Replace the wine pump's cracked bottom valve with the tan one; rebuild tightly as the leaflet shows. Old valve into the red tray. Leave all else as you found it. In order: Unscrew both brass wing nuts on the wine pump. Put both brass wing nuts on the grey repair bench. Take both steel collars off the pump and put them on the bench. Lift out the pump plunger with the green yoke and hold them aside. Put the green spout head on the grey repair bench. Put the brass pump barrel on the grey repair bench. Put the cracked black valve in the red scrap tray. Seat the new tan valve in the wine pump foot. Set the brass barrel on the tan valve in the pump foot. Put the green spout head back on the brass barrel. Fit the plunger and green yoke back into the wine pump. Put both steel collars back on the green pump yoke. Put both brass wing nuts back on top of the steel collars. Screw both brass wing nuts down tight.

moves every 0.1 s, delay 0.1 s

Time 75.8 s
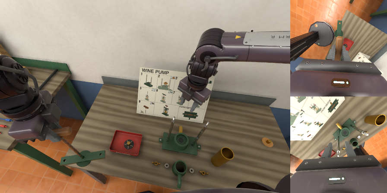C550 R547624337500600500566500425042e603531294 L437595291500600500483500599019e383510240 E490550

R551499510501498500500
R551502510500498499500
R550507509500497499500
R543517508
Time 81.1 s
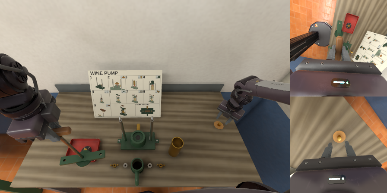C550 R610680351500600500571500429042e607563292 L437595291500600500483500599019e382510240 E490550

R500503499
hold
hold
hold
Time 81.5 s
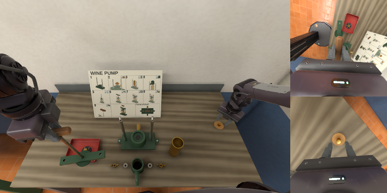C550 R612683351500600500571500430042e606564293 L437595291500600500483500599019e383510240 E490550

R499503499
R499508498
R499512498
R499514498
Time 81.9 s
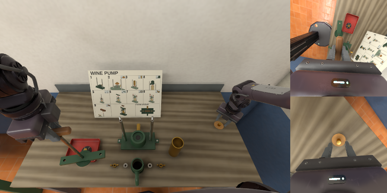C550 R612686351500600500571500430042e605566294 L437595291500600500483500599019e383510240 E490550

R499513499
R499509499500500500500
R499504498
hold
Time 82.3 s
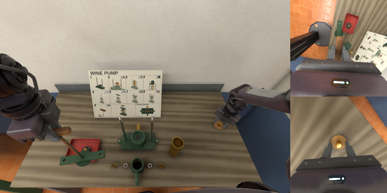C550 R611691351500600500571500430042e602570295 L437595291500600500483500599019e383510240 E490550

hold
R500498499500500500472
hold
hold
hold
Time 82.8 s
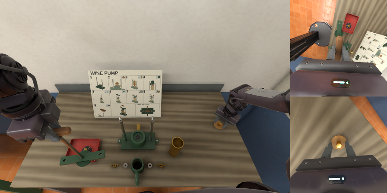C550 R611691351500600500571500430042e602570296 L437595291500600500483500599019e383510240 E490550

hold
hold
hold
hold
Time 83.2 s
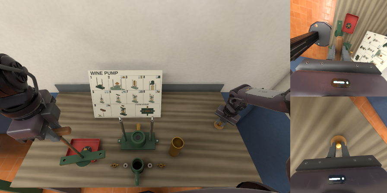C550 R611691351500600500571500430017e602570295 L437595291500600500483500599019e383510240 E490550

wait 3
R500499498
hold
hold
R500491498
R500481498
R500466499
R499455499
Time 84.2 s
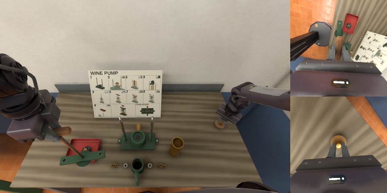C550 R611686351500600500571500430017e604567294 L437595291500600500483500599019e383510240 E490550

R499448499
R499447499
R498447499
R495448499e508480490
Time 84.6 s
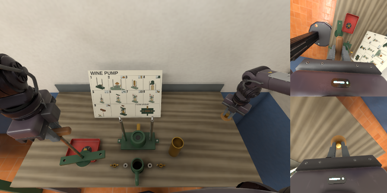C550 R611664351500600500571500430017e612556288 L437595291500600500483500599019e383510240 E490550

R484452498e504484493
R472460498e502488497
R459474498e495491506
R451488497
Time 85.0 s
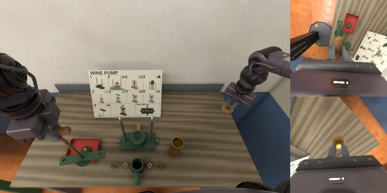C550 R605646351500600501571500430017e616549283 L437594291500600500483500599019e383510240 E490550

R447495497
R447498497
R448500497
R447499497
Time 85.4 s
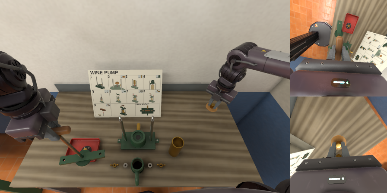C550 R583642350500600500571500430017e612547288 L437594291500600500483500599019e383510240 E490550

R447499497 L500497498
R448499497
R448499497e473498524
R447499497e469496525
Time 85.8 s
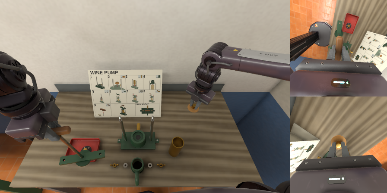C550 R556643350500600500571500430017e604547297 L437594291500600500483500599019e383510240 E490550

R447499497
R448499497
R449499497
R448499497e459498519
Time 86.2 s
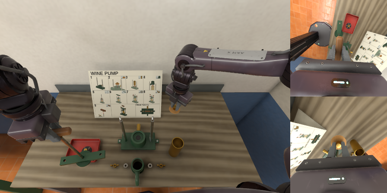C550 R533644349500600500571500430017e590548307 L437595291500600500483500599019e383510240 E490550

R448499497e456494517
R449498497e455497514
R449498494e456501511
R451499490
